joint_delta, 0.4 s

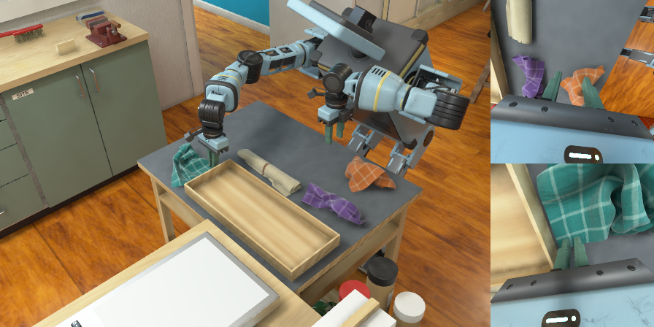R joints 132 12 -103 45 101 -83 33, 706 -155 871, 10 0 -100, 0 -100 0, 10. L joints 154 38 -95 112 -63 94 -17, 436 146 1000, -1 0 -100, -100 1 1, 40. Torso joints 304. Base. Camera 1425 945 1890, -48 -62 -62, -76 65 -6

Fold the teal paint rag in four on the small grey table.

R490467506419512469454522
